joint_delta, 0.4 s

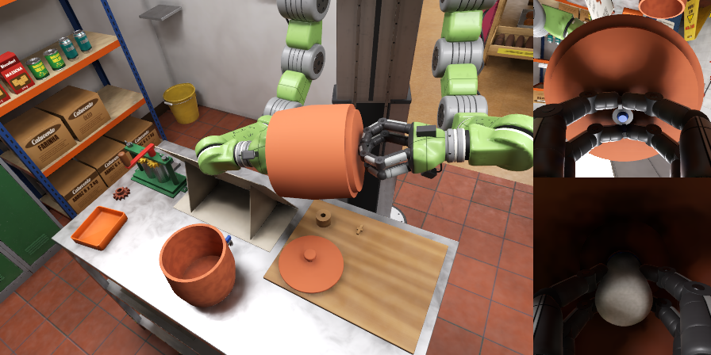R joints 22 9 29 75 151 -126 120, 527 -122 454, 9 98 18, 66 8 -75, 31, tips 20 -22 145, 18 26 146, -18 26 145, -18 -23 145. L joints 1 14 39 71 130 -126 -94, 534 -39 467, -9 -98 -18, 99 -7 -14, 0, tips 19 6 129, 18 -9 132, -18 -5 129, -18 11 131. Torso joints 839. Base. Camera 1069 -49 936, -67 -24 -70, -20 97 -14

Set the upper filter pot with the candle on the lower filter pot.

R500500503497505499540485t499529486i500456477m500456478r500540478 L501499497510500498464500t499486488i501528477m501524480r501470476 B500500500
